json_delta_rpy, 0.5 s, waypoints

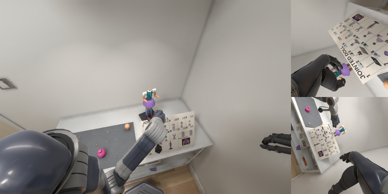R 358 -364 493, 30 -17 -94, 51 86 0, 96, tips 15 -12 123, 21 106 124, 4 106 125, -13 107 122, -28 104 102. L 458 119 340, 44 67 -60, -72 66 21, 29, tips 15 -25 124, 24 -69 125, 6 -69 125, -10 -40 66, -21 -39 59. Base. Camera 110 28 848, 69 27 -68, 36 -93 0

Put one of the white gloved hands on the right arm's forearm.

{"right": {"position": {"x": -0.2, "y": 0.0, "z": 0.0}, "thumb": {"thumb_x": 0.0, "thumb_y": 0.1, "thumb_z": 0.0}}, "left": {"position": {"x": -87.9, "y": 53.7, "z": -77.9}, "rotation": {"roll": -24.0, "pitch": 16.6, "yaw": 13.5}, "thumb": {"thumb_x": 0.1, "thumb_y": 0.1, "thumb_z": 0.0}, "index": {"index_x": 0.0, "index_y": 0.3, "index_z": 0.3}, "middle": {"middle_x": -0.1, "middle_y": 0.2, "middle_z": 0.2}, "ring": {"ring_x": 0.0, "ring_y": 0.0, "ring_z": 0.2}, "little": {"little_x": 0.2, "little_y": 0.0, "little_z": 0.1}}, "base": {"forward": -0.1, "left": -0.1, "turn_left": 0.0}}
